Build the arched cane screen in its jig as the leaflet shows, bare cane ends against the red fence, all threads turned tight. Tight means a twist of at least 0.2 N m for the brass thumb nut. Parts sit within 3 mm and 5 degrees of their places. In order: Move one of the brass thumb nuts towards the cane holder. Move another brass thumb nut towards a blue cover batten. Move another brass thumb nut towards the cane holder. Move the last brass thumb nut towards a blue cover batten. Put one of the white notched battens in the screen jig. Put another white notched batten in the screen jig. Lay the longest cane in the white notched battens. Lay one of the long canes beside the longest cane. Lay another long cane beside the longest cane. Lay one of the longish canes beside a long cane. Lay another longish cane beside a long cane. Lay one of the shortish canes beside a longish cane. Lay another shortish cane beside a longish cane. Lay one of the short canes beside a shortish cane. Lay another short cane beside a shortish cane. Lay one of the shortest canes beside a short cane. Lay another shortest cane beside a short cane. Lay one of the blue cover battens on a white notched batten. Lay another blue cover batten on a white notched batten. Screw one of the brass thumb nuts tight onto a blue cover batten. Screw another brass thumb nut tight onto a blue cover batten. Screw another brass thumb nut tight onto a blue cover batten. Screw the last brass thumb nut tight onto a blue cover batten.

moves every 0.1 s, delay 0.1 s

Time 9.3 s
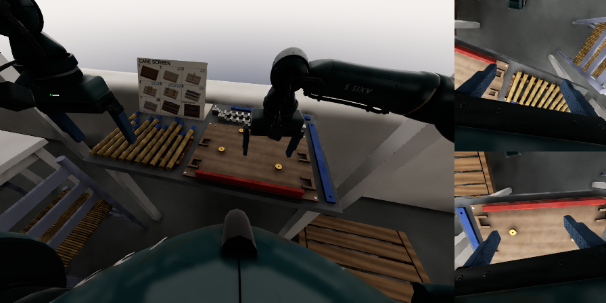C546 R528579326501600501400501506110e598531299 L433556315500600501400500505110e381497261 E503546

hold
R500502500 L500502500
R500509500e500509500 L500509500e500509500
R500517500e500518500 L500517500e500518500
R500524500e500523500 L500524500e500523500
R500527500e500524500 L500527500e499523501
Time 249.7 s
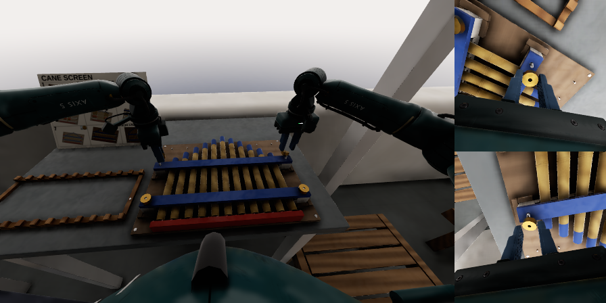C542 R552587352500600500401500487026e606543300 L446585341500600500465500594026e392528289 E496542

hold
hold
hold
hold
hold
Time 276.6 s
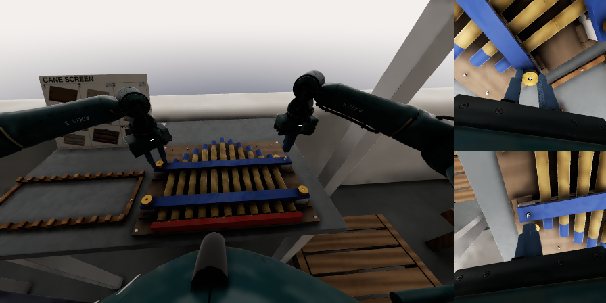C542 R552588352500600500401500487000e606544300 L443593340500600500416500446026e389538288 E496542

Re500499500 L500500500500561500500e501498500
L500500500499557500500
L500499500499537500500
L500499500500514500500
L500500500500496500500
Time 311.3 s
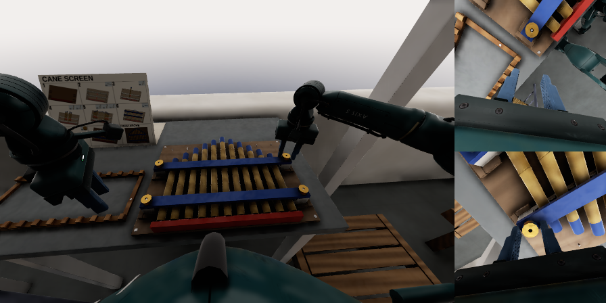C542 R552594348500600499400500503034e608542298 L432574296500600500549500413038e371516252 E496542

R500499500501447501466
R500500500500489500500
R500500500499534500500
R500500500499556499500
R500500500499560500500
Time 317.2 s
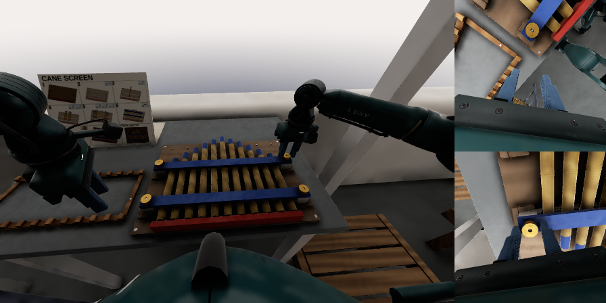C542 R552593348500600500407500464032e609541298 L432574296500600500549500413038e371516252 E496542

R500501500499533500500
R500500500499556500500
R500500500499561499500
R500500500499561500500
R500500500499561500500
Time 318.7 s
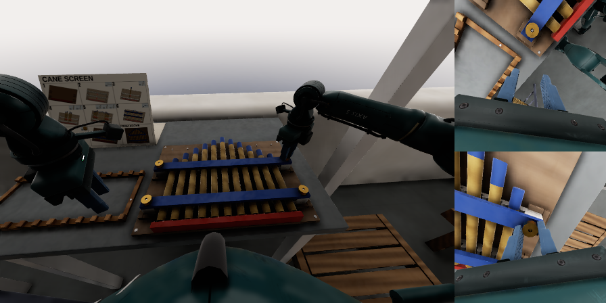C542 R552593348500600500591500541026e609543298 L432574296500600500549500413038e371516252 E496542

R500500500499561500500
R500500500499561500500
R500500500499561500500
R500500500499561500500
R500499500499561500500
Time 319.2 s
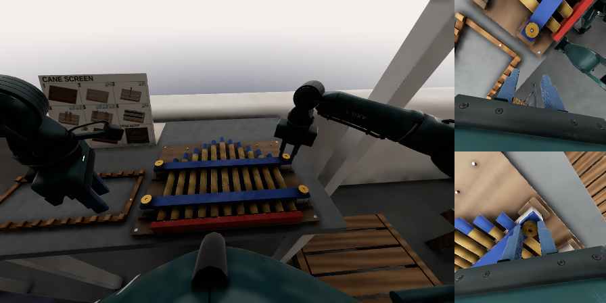C542 R552593348500600500577500437026e608544298 L432574296500600500549500413038e371516252 E496542

R500499500499561500500e499498501
R500499500499561500500
R500499500499557500500
R499499500499536500500
R499499500499514500500
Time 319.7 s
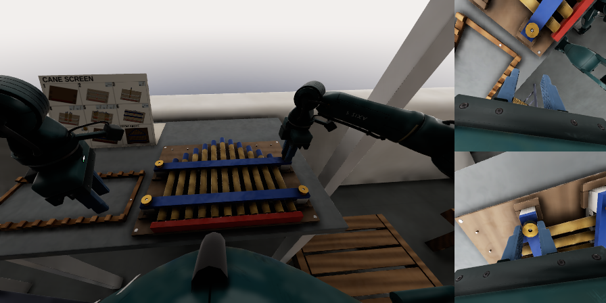C542 R552593348500600500494500400026e609544298 L432575296500600500549500413038e371516252 E496542

hold
hold
R500499499500475500510
R500499499501450500508
R500500500501440500500
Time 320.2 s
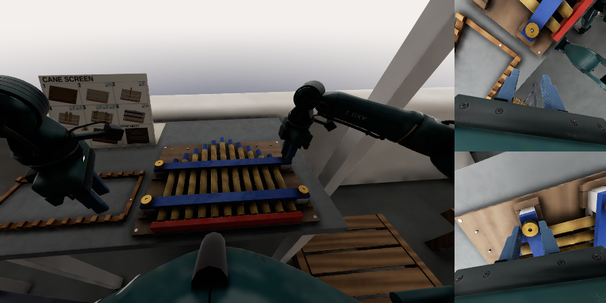C542 R552593348500600500524500403034e609544298 L432575296500600500549500413038e371516252 E496542

R500501500500440500500e499498501
R500501500500439500500
R500500500501439500500
R500500500501439501500
R500500500501439501500
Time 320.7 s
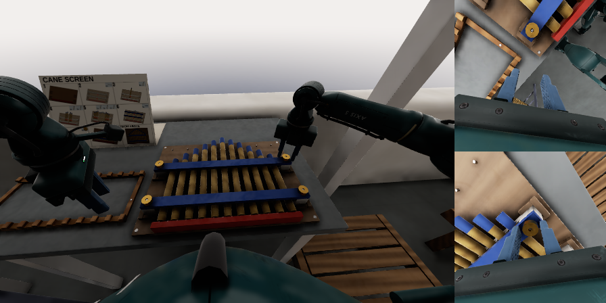C542 R552594348500600500597500478034e608544298 L432575296500600500549500413038e371516252 E496542

R501500500501439500500e502496499
R500500500501439500500
R500500500501439500500
R500500500501439501500
R500501500501439500500
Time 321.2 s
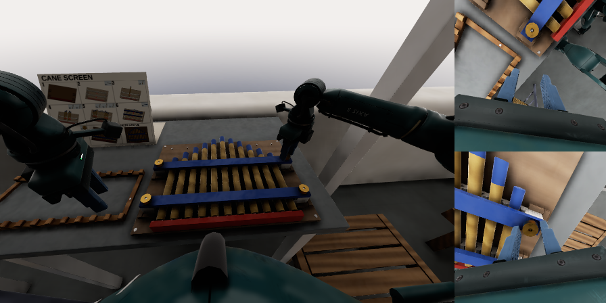C542 R552592348500600500563500577034e609542298 L432573296500600500549500413038e371515252 E496542

R500500500501439500500
R500500500500439500500e500497500
R500500500500439500500
R500500500501439501500
R500500500501439501500
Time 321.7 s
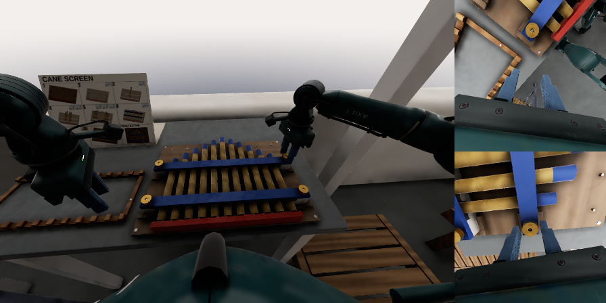C542 R552593348500600500458500591034e609542298 L432574296500600500549500413038e371516252 E496542

R500500500501440500500
R500500500501440500500e498497502
R500500500501439500500
R500499500501439500500
R500500500501439500500
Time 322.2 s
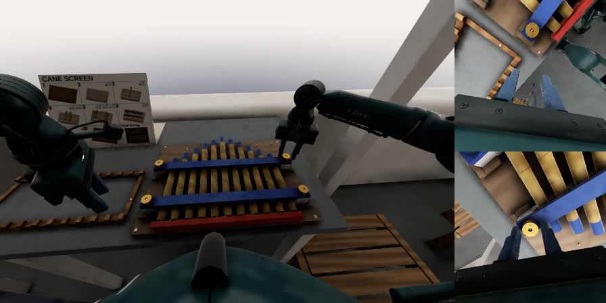C542 R552593348500600500400500504034e609542298 L432574296500600500549500413038e371516252 E496542

R500500500500447500466
R500500500500488500500
R500500500499533500500
R500500500499556500500e499497501
R500500500499561500500
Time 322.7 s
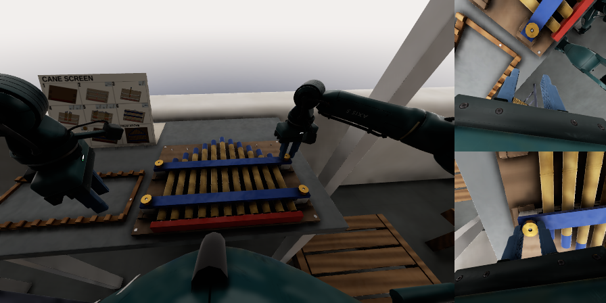C542 R552593348500600500400500505025e609542298 L432574296500600500549500413038e371516252 E496542

R500500500499561500500
R500500500499561499500
R500500500499561499500
R500500500499561499500
R500500500499561500500
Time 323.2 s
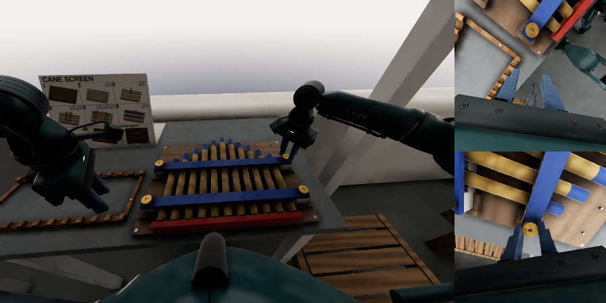C542 R552593348500600500460500592025e609543298 L432575296500600500549500413038e371516252 E496542

R500500500499561500500
R500500500499561499500
R500500500499561499500e499497501
R500500500499561500500
R500500500499561500500
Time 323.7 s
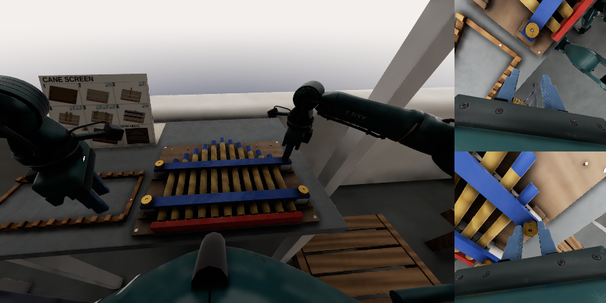C542 R552594348500600500564500577025e609543298 L432575296500600500549500413038e371516252 E496542

R500500499499561500500
R500500500499561500500
R500500500499561500500
R500500500499561500500
R500500500499561500500e499498501
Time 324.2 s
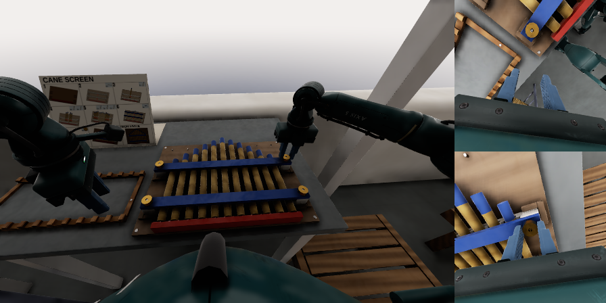C542 R552594348500600500597500476025e608544298 L432575296500600500549500413038e371516252 E496542

R500500500499561500500
R500500500499561500500
R500500500499561500500
R500499500499561500500
R500499500499557499500
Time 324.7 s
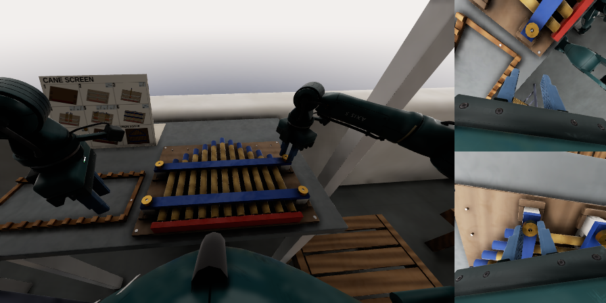C542 R552594348500600500522500402025e609545298 L432575296500600500549500413038e371516252 E496542

R500499500499536499500
R500499500499514500500
hold
hold
R500499500500475500510
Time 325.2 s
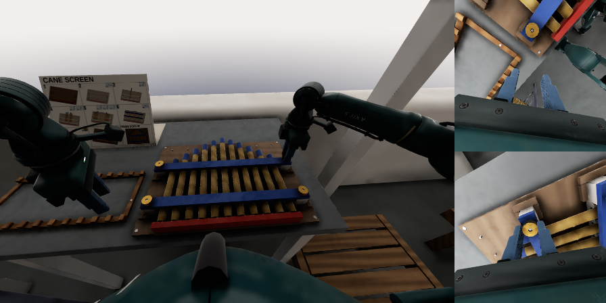C542 R552594348500600500490500401025e608545298 L432575296500600500549500413038e371516252 E496542

R500499500501451500509
R500500500501440500500
R500501499501439500500
R500501499500439500500
R500500500500439500500e500497500
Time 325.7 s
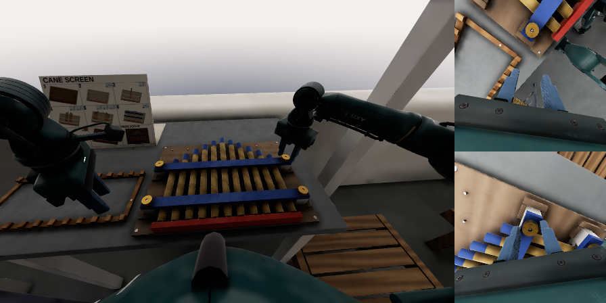C542 R552594348500600500579500438034e608545298 L432575296500600500549500413038e371516252 E496542

R500500500501439501500
R500500500501439501500
R500500500501439500500
R500499500501440500500
R500500500501439500500
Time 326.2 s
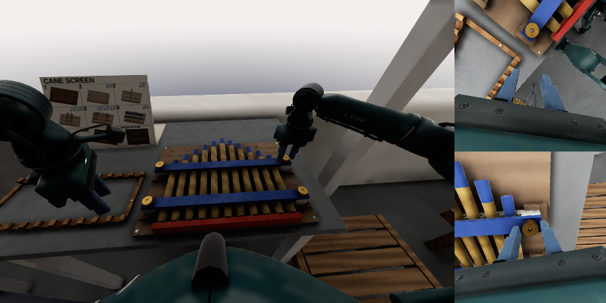C542 R552595348500600500590500543034e608545298 L432576296500600500549500413038e371516252 E496542

R500500500501439501500e502496499
R500500500501439501500
R500499500501447500466
R500500500500488500500
R500501500499533500500
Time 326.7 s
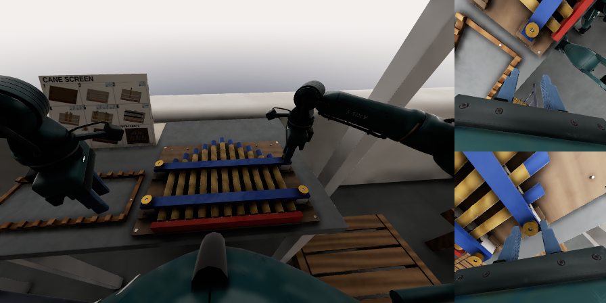C542 R552593348500600500529500596027e609543298 L432575296500600500549500413038e371516252 E496542

R500501500499557500500
R500501500499561499500
R500501500499561500500
R500500500499559500500
R500500500499546500500
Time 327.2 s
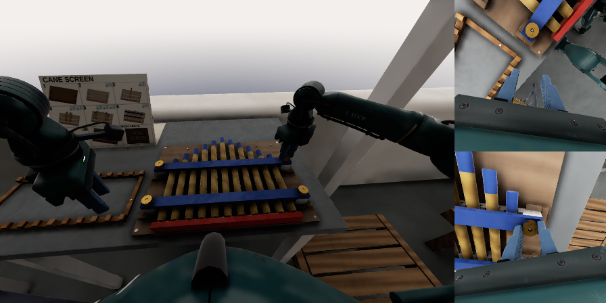C542 R552594348500600500597500522026e609544298 L432575296500600500549500413038e371516252 E496542

R500500500500498500500
hold
hold
hold
hold
R500500500500506500500
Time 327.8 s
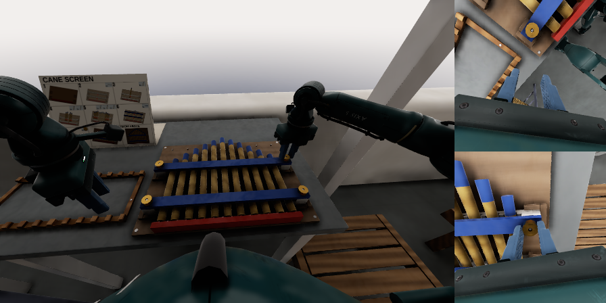C542 R552594348500600500597500523025e609544298 L432575296500600500549500413038e371516252 E496542

R500500500500512500500
R500500500500517500500
R500500500500497500500
hold
hold
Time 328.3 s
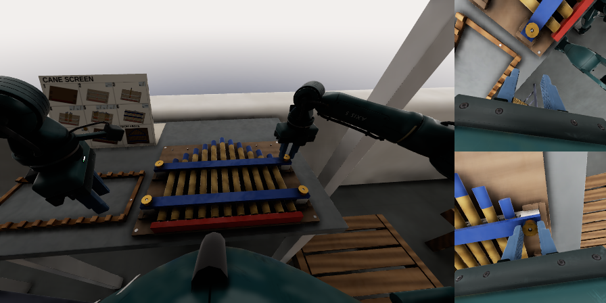C542 R552594348500600500598500518026e609545298 L432575296500600500549500413038e371516252 E496542

hold
hold
R500500500500505500500
R500500500500512500500
R500500500500517500500
R500500500500518500500
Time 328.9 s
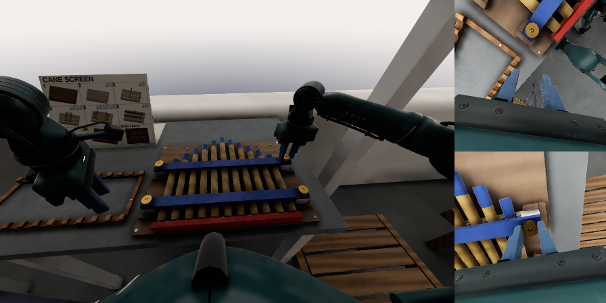C542 R552594348500600500600500506026e608545298 L432575296500600500549500413038e371516252 E496542

R500500500500512500500
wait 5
R500501500
hold
hold
R500501500499508500500
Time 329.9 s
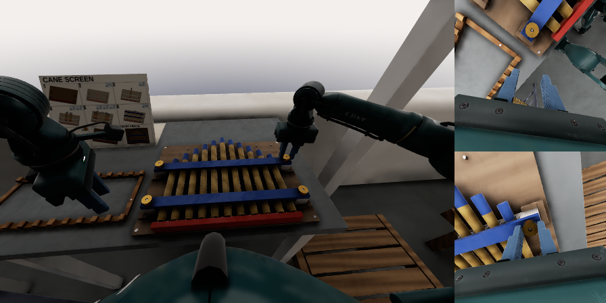C542 R552594348500600501600500496026e609545298 L432575296500600500549500413038e371516252 E496542

R500501500499514500500
R500501500500517500500
R500501500500516500500
R500501500500511500500
hold
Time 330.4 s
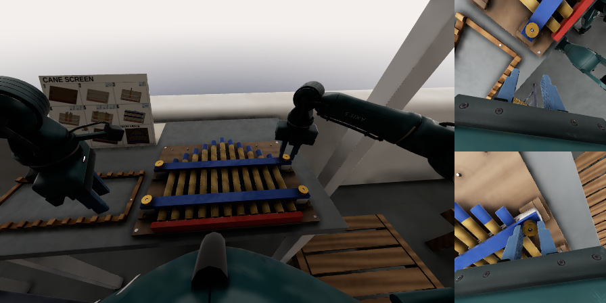C542 R552594348500600500596500471025e608545298 L432575296500600500549500413038e371516252 E496542

hold
R500501500500500500513
hold
R500500501
hold
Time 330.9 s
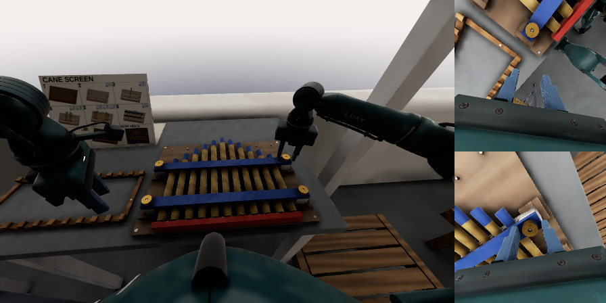C542 R552594348500600500596500471038e608545298 L432575296500600500549500413038e371516252 E496542

R500498500
R500494500
R500488499
R500477498
R501470493
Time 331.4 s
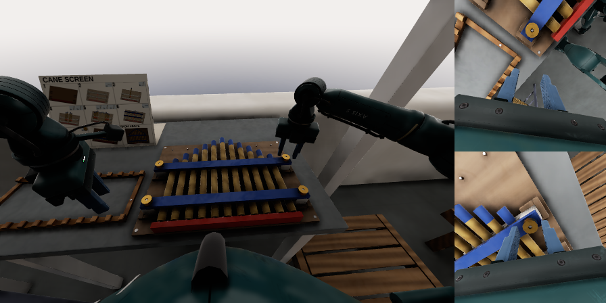C542 R552589348500600500596500471038e608543298 L432575296500600500549500413038e371516252 E496542

R503472478
R505480462
R506488453
R506493450
R506495448
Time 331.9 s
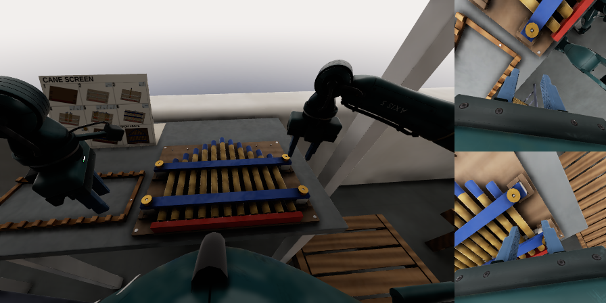C542 R555578329500600501596500471038e617540289 L432575296500600500549500413038e371516252 E496542

R506496449e519495475
R505496454e516494476
R504497460
R503498471 L500500500
R502499482
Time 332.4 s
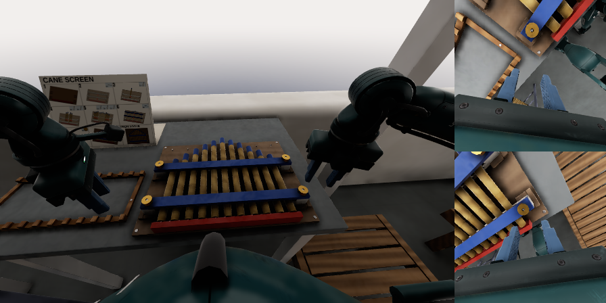C542 R557576308500600501596501471038e625538278 L432575296500600500549500413038e371516252 E496542

R501499492
hold
hold
hold
hold
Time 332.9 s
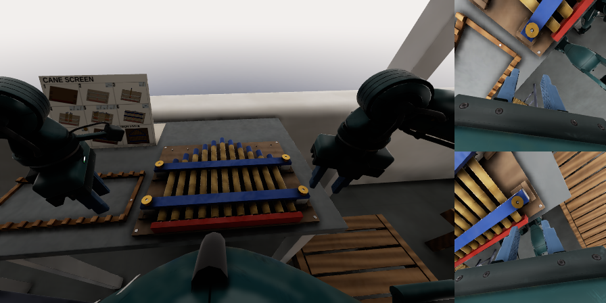C542 R557576306500600501596500471038e625538277 L432575296500600500549500413038e371516252 E496542

hold
hold
hold
hold
hold
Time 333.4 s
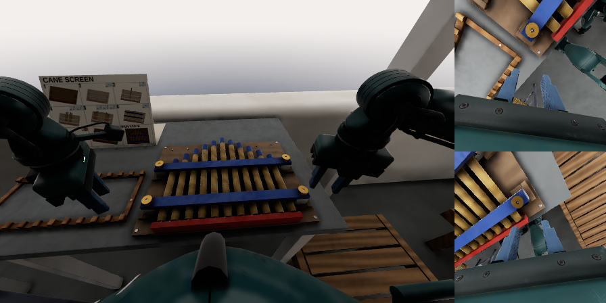C542 R557576306500600501596500471038e625538277 L432575296500600500549500413038e371516252 E496542

done
